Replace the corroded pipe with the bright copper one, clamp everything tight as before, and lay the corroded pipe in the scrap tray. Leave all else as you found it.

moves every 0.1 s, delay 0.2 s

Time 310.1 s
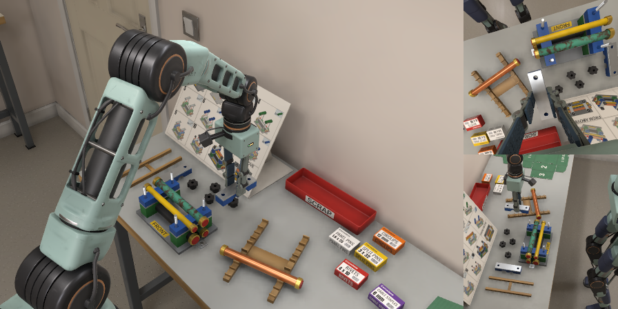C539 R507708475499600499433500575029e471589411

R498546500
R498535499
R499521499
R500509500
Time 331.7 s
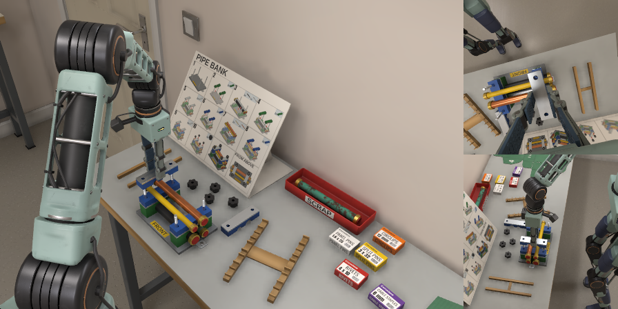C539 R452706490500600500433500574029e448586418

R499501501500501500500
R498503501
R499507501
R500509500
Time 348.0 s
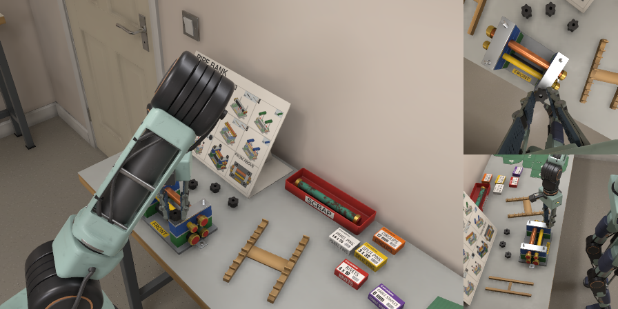C539 R468713457500600500600500492029e488589392

R500501500500557500500
R500501499500558500500
R500501499500558500500
R500501499499557500500
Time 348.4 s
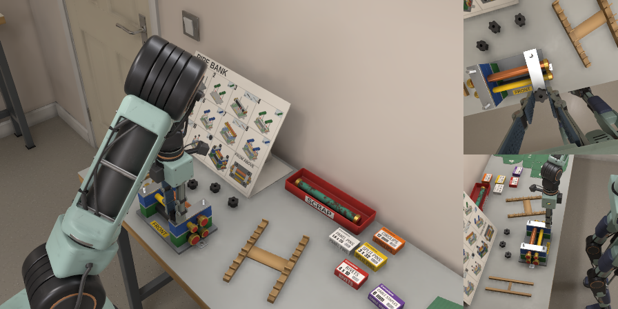C539 R468713457500600500559500419029e479584393

R500501499499558500500
R500501499499557500500
R500501499499558500500
R500501499499558500500
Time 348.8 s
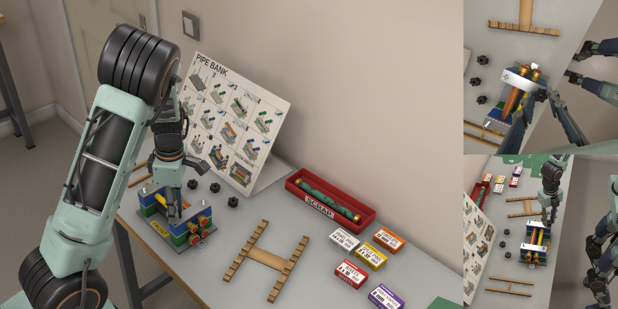C539 R468713457500600501487500401029e470580395

R499501500499558500500
R499501500499557500500
R499501500499558500500
R499501500499558500500
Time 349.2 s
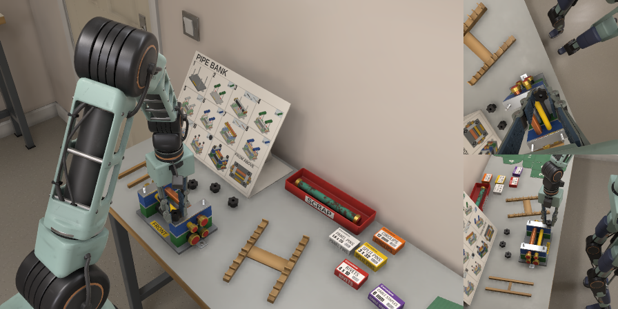C539 R468713457500600501410501456029e463578397

R500501500499558500500
R500501500499558500500
R500501500500557500500
R500501500500557500500
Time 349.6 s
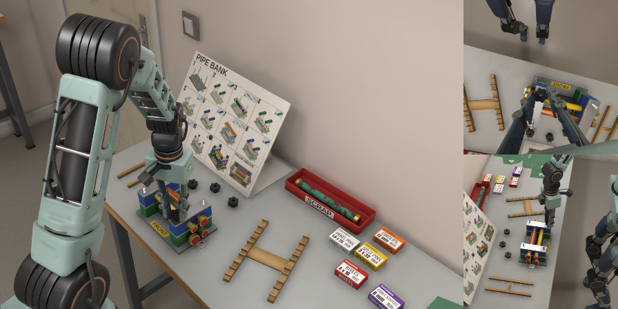C539 R468713457500600500409500542029e456577400

R500501500500558500500
R500501500500558500500e492500504
R500501500499558500500
R500501500499557500500
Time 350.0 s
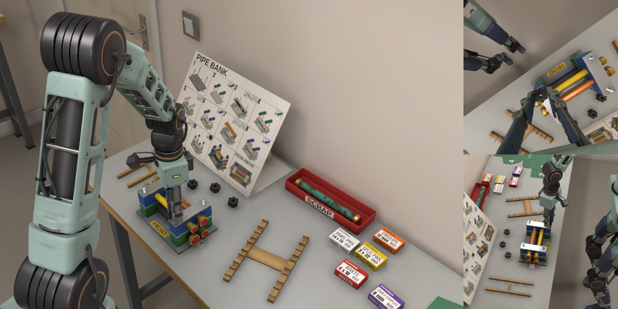C539 R467713457500600500463500593029e451577401

R500501500499557500500
R500501500499558500500
R500501500499558500500
R500501500499558500500
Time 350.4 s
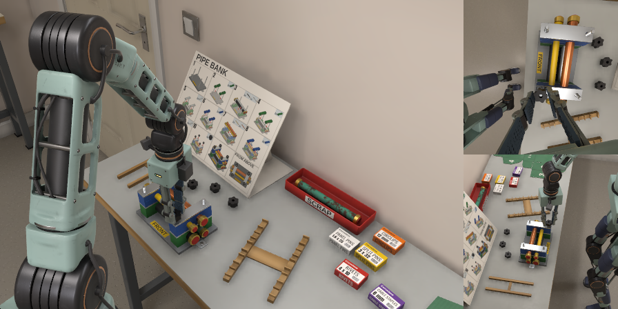C539 R467713457500600501556500583029e446577403

R501501500499557500500
R501501500499558500500
R501501500499554500500
R500500500499533500500
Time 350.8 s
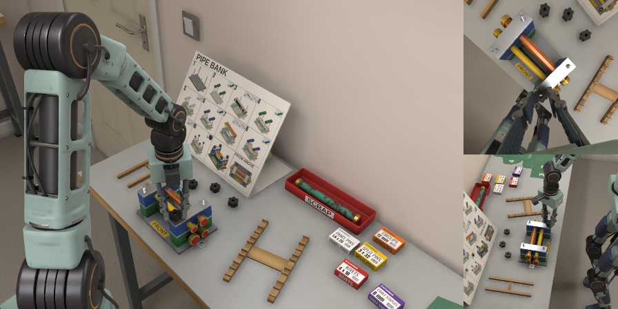C539 R468713457500600501600500509029e441577405

R500500500499512500500
hold
hold
R500500500500498500510
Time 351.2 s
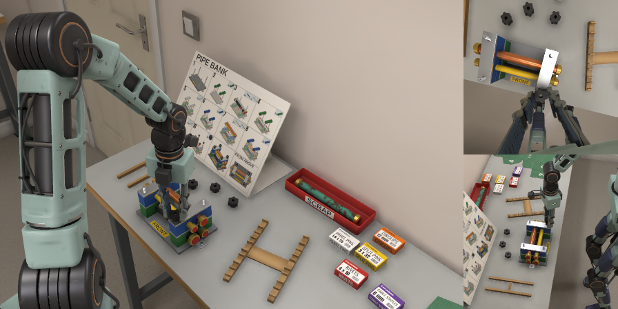C539 R468713457500600500595500469029e437578406

R500500500500492500508
R500500500500473500500
R500500500500453500500
R501500500500444500500
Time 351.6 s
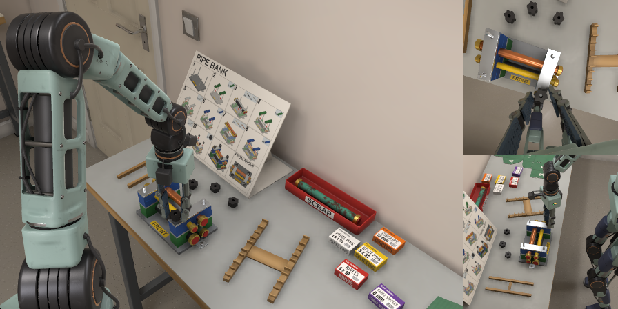C539 R468713457500600500598500479038e437578406

R500500500500443501500
R500500501500443501500
R500500501501443501500
R500500500501443501500
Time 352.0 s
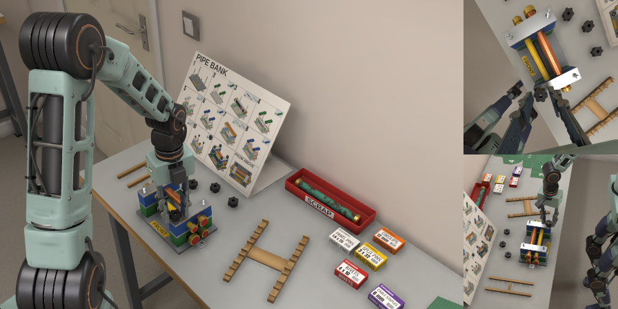C539 R468713457500600499581500558038e442577405

R500500499500443500500
R500500500500443500500
R500500500500443500500
R500500500500443501500
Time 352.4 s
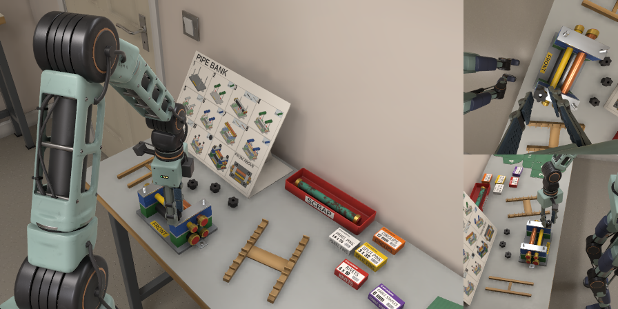C539 R468713457500600500507500600038e448577403

R500500499500443501500
R500501500500443500500
R500501500500443500500
R500500500500443501500
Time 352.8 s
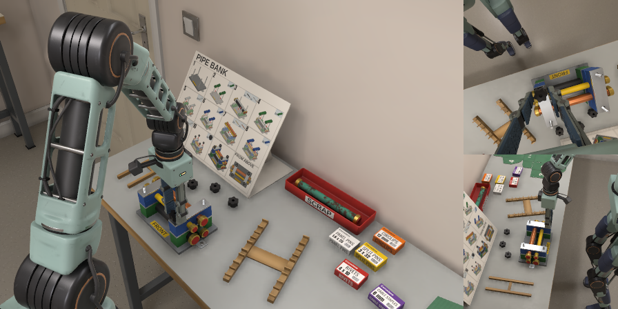C539 R468713457500600500429500570038e453577401

R500499500500443501500
R500500500501443501500
R500500500501443500500
R500500500500443500500
